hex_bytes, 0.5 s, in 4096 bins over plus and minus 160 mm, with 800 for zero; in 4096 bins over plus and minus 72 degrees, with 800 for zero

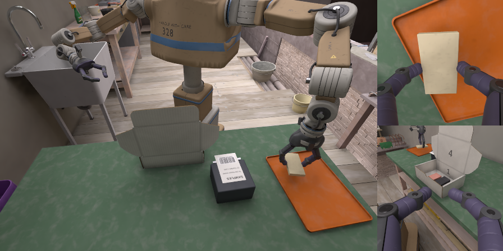R -392 366 748, 78 25 -57, -59 1 -81, 22, tips 0 -20 146, 0 19 147. L 338 548 409, 0 100 0, 99 0 -15, 43, tips 0 30 146, 0 -30 146. Base. Camera 615, -3 66 75, 100 5 0

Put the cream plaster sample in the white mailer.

8037FE805800800800D398008008008008008008926C75AC8018037EBC60800800800800800800800800800
